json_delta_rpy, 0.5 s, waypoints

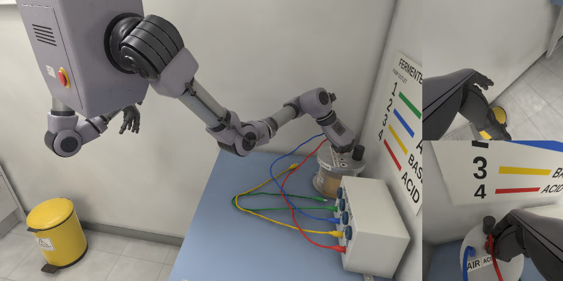R 632 -443 174, 42 9 -90, -10 -99 -14, 0, tips 13 38 124, 22 61 128, 5 46 122, -12 43 56, -28 41 51. L 211 306 153, -47 -2 -88, -78 -47 42, 96, tips 15 12 123, 26 -105 124, 5 -106 125, -16 -106 122, -40 -102 103. Base. Camera -289 -712 713, 61 62 -50, 70 -72 -4

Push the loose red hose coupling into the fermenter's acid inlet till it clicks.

{"right": {"position": {"x": 1.4, "y": 1.4, "z": 0.0}, "rotation": {"roll": -0.5, "pitch": 0.2, "yaw": -0.1}, "grip": 0.00, "thumb": {"thumb_x": 4.3, "thumb_y": 21.2, "thumb_z": -9.0}, "index": {"index_x": -2.0, "index_y": -20.2, "index_z": -7.1}, "middle": {"middle_x": 0.0, "middle_y": -2.8, "middle_z": -2.1}, "ring": {"ring_x": 0.2, "ring_y": -0.9, "ring_z": -0.1}, "little": {"little_x": 0.2, "little_y": 0.1, "little_z": 0.0}}, "left": {"position": {"x": -1.0, "y": 0.0, "z": 0.0}}, "base": {"forward": -0.3, "left": -0.4, "turn_left": 0.0}}
